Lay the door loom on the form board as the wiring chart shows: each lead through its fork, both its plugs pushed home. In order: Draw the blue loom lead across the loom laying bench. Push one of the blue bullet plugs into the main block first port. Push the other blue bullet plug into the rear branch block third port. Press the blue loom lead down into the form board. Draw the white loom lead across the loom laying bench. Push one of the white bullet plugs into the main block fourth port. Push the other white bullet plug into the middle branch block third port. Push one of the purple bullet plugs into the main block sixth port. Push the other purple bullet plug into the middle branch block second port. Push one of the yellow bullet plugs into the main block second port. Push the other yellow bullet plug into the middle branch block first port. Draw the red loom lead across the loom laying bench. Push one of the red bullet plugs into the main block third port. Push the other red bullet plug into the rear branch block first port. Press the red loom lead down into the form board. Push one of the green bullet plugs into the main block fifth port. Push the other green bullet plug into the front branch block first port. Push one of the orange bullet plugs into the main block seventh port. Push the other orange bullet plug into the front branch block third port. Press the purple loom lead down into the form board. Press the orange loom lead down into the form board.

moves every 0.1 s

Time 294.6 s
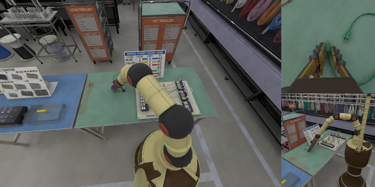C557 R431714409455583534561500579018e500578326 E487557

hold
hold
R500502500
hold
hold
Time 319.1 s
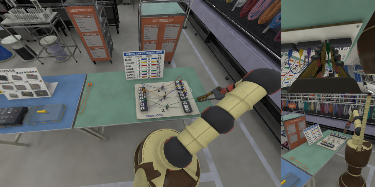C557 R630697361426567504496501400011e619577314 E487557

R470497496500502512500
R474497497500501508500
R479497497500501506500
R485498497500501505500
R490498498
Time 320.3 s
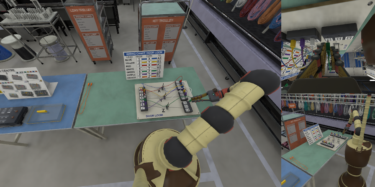C557 R618696361416555506493500400011e620579315 E487557

R497498499
hold
hold
hold
R498504498
R497509498
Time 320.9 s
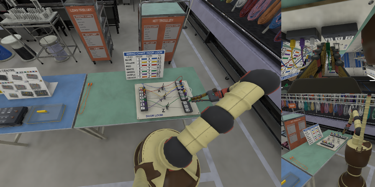C557 R617697361417555506493500400011e620579316 E487557

R496509498
R496506499
R497504499
R497504499
hold
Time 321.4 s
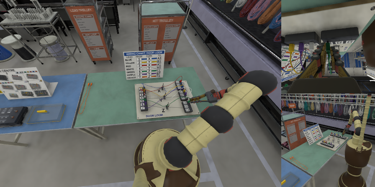C557 R616701361416554506493500400011e621581317 E487557

hold
hold
hold
R497503499
R497505498
R497507498
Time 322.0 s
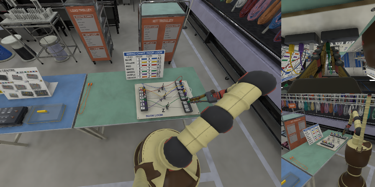C557 R617701361416554506493500400011e621582317 E487557

R496509498
R495510499
R495509499
R495512498
R499499499500500500500
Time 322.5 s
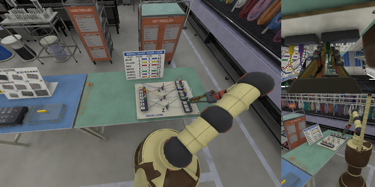C557 R617702362415553507493501400011e622584318 E487557

R498498499500500499500
hold
hold
hold
hold
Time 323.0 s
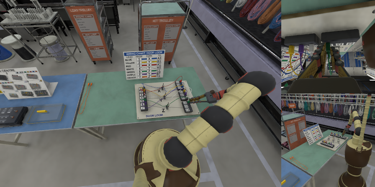C557 R616702361416554506493500400011e621583317 E487557

R498499498500500499500
hold
hold
R498500498500500500510
R498500498500500500507
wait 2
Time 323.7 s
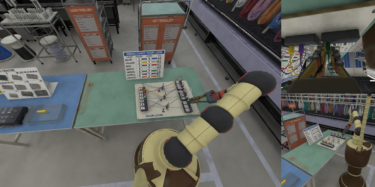C557 R616702361416554507492501400011e621582317 E487557

hold
hold
R501497499
R507494498
R513489498499500500500
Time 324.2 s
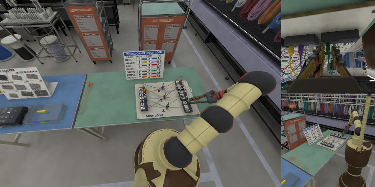C557 R617702360416554506493500400019e621582316 E487557

R515477498
R511465499500500499507
R498454502500499496500
R483449505500498493500
R468453510499497489500
